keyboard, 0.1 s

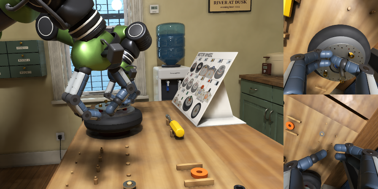R -76 116 413, 0 100 0, -81 0 -59, 16, tips 0 -17 130, 12 16 131, -12 16 131. L -70 178 771, 0 100 1, -88 0 -47, 0, tips 0 7 128, 12 -5 129, -12 -6 129. Base. Camera 284, -1 18 98, 100 4 0

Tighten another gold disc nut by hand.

L> d1 q11 z9 thumb 0 1 0 index 0 -2 0 middle 0 -1 1
